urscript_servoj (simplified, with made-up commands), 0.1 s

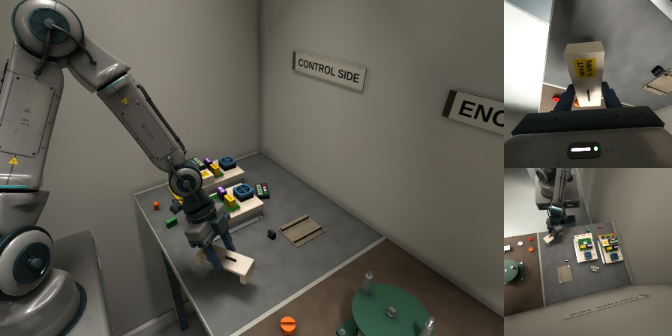R joints -49 33 -47 137 21 10 45, 440 -22 91, 21 -31 -93, 83 56 0, 51. Torso joints 590. Camera 246 -512 670, 42 74 -53, 86 -50 -2
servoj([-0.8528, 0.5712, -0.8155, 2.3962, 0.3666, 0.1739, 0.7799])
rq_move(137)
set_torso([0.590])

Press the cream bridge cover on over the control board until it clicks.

servoj([-0.8537, 0.5018, -0.8024, 2.4120, 0.2897, 0.1490, 0.6875])
rq_move(160)
